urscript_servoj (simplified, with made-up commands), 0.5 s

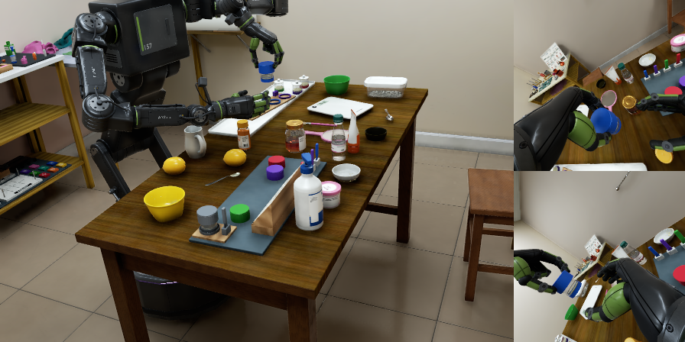R joints 49 33 -82 96 41 10 102, 451 90 960, -23 97 -1, 97 23 -1, 65, tips 15 7 125, 21 87 125, 4 87 125, -12 89 122, -28 90 109. L joints 86 41 -78 125 57 -112 103, 441 168 1038, -1 1 -100, -87 -49 1, 45, tips 14 -16 124, 23 -75 125, 6 -76 125, -10 -43 56, -22 -41 51. Torso joints 439. Base. Camera 1586 -1137 1514, -61 65 -45, 75 65 -9
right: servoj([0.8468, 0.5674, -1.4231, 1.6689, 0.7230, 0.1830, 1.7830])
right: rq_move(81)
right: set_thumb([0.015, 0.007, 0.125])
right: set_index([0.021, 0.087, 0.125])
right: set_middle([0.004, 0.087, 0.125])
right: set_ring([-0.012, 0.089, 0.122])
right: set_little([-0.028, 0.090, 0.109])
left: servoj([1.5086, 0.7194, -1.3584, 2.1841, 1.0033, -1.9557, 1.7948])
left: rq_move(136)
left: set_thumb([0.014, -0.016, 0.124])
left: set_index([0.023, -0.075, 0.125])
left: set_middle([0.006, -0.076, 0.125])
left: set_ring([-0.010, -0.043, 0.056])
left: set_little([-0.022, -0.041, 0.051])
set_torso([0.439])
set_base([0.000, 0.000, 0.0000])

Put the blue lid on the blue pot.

right: servoj([0.8520, 0.4354, -1.4171, 1.6009, 0.7179, 0.1443, 1.7702])
right: rq_move(80)
right: set_index([0.021, 0.088, 0.125])
right: set_ring([-0.012, 0.088, 0.122])
left: servoj([1.5698, 0.7008, -1.5315, 2.1825, 0.9894, -1.8528, 1.9006])
left: rq_move(176)
left: set_thumb([0.018, -0.050, 0.114])
left: set_index([0.021, -0.056, 0.120])
left: set_middle([0.006, -0.058, 0.120])
left: set_ring([-0.010, -0.042, 0.056])
left: set_little([-0.021, -0.041, 0.051])
set_base([0.000, 0.000, 0.0001])
